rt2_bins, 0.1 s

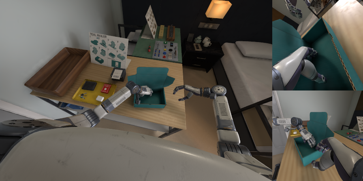R 495 -214 1021, -30 58 -75, 66 70 28, 43, tips 15 18 124, 21 76 125, 4 76 126, -12 77 122, -27 79 109. L 520 20 903, 19 8 -98, -39 92 0, 89, tips 15 5 125, 21 -99 126, 4 -98 126, -13 -99 122, -28 -99 105. Base. Head 11 57. Camera 119 14 1602, 53 11 -84, 20 -98 0

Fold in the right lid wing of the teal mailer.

0 136 127 128 134 136 119 133 128 128 128 128 128 128 128 128 128 128 128 128 128 128 128 128 128 128 127 133 117 19 128 128 128 128 128 128 128 128 128 128 128 128 129 129 128 128 128 128 128 128
